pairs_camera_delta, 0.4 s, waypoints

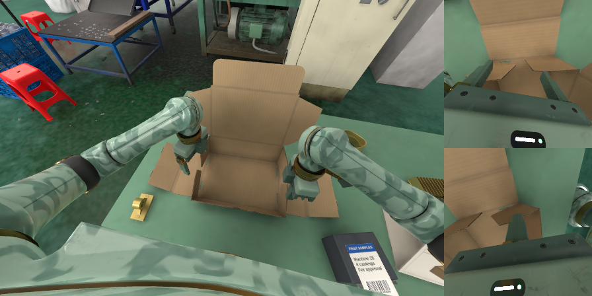R 203 140 502, -3 69 72, -18 70 -69, 0. L -90 39 584, 1 60 80, 49 -70 52, 99. Base. Head 11 54. Camera 608, 0 -58 -81

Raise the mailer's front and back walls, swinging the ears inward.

R: position x=+6 y=-17 z=+37 rotation rx=+2.0 ry=+0.4 rz=-0.3 | L: position x=+6 y=+13 z=+3 rotation rx=-2.0 ry=-6.6 rz=-6.9 grip=-19 | base forward=+0 left=+0 turn_left=+0.0
